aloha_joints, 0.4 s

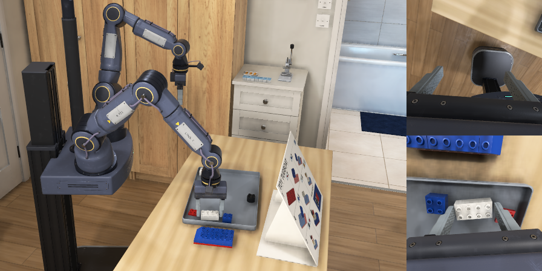R joints 11 43 -9 92 -20 41 88, 492 -340 846, 0 0 -100, -100 2 0, 70. L joints -15 6 -9 110 -21 68 15, 375 234 1069, 0 0 -100, 0 -100 0, 110. Torso joints 540. Camera 413 -1752 1798, 3 91 -42, 100 -2 2
[-0.270, 0.103, -0.159, 1.917, -0.359, 1.186, 0.258, 1.00, 0.193, 0.756, -0.165, 1.604, -0.346, 0.710, 1.537, 0.63, 0.540]

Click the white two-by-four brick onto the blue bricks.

[-0.270, 0.103, -0.159, 1.917, -0.359, 1.186, 0.258, 1.00, 0.198, 0.753, -0.161, 1.608, -0.343, 0.703, 1.532, 0.27, 0.540]
